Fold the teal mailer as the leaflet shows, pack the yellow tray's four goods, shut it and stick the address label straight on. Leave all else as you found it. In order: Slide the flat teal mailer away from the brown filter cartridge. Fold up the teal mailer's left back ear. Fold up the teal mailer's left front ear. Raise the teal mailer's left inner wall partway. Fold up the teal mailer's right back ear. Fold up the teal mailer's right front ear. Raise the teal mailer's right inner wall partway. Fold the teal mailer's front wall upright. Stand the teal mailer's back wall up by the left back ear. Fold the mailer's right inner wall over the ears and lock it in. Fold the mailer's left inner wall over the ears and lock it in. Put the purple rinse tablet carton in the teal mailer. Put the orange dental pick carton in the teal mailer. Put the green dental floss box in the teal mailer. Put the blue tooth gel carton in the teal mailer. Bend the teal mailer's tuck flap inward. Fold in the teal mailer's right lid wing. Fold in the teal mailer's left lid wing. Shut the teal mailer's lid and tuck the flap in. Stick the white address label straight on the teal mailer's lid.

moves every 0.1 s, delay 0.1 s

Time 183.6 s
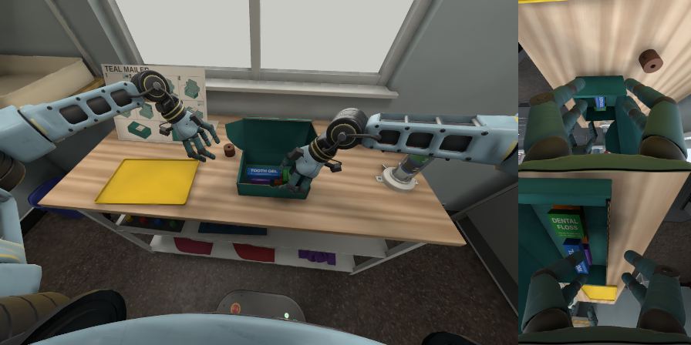C551 R521602329458590510494508401051t518467631i519534631m481533631r481466631e604534280 L460595354543590502506495600051t519534631i519466631m481466631r481534631e393544290 E506550

R495513500t500505500i500495500m500495500r500505500 L501500503e505497505
R496514499t500505500i500495500m500495500r500506500 L501499503
R496513499t500505500i500495500m500494500r500506500 L501499503
R495513499t500505500i500495500m500494500r500506500 L501499503
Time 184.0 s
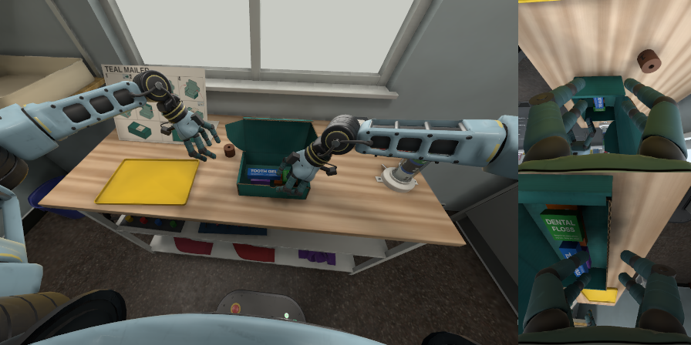C551 R519607330458590510494508401038t518473631i519528631m481527631r481473632e602536281 L460596356543590502506495600051t519534631i519466631m481466631r481534631e394544291 E506550

R495514499t500505501i500494500m500494500r500506500 L501499503
R495513500t500505501i500494500m500494500r500506500 L501499503
R496511500t500505500i500494500m500494500r500506500 L501499505
R498508499t500506500i500494500m500494500r500506500 L501499507
